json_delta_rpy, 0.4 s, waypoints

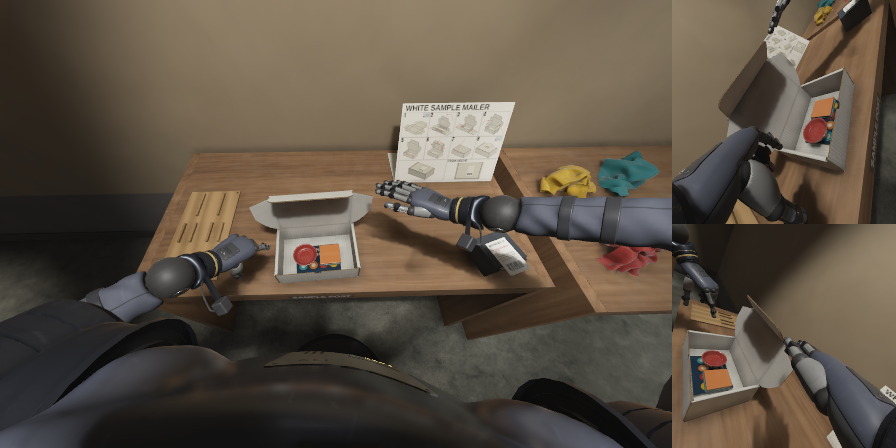R 477 -115 219, 9 38 -92, 52 77 37, 30, tips 55 104 75, 26 143 97, 5 153 102, -18 145 97, -40 123 85. L 332 269 145, 19 5 -98, -84 52 -14, 60, tips 15 5 124, 15 -98 125, 6 -43 74, -10 -40 66, -21 -39 60. Base. Head 8 57. Camera 118 10 721, 53 8 -84, 14 -99 0

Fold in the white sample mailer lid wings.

{"right": {"position": {"x": 43.0, "y": -48.0, "z": -31.5}, "rotation": {"roll": -0.7, "pitch": 4.7, "yaw": 3.8}, "index": {"index_x": 0.1, "index_y": 0.0, "index_z": 0.0}, "middle": {"middle_x": 0.0, "middle_y": -0.5, "middle_z": 0.3}, "little": {"little_x": 0.2, "little_y": -0.7, "little_z": -0.6}}, "left": {"position": {"x": 0.4, "y": 0.0, "z": -0.2}, "thumb": {"thumb_x": 0.0, "thumb_y": 0.1, "thumb_z": 0.0}, "index": {"index_x": 0.1, "index_y": -0.1, "index_z": -0.1}, "middle": {"middle_x": 0.0, "middle_y": 0.0, "middle_z": 0.1}, "little": {"little_x": 0.2, "little_y": 0.0, "little_z": 0.1}}}
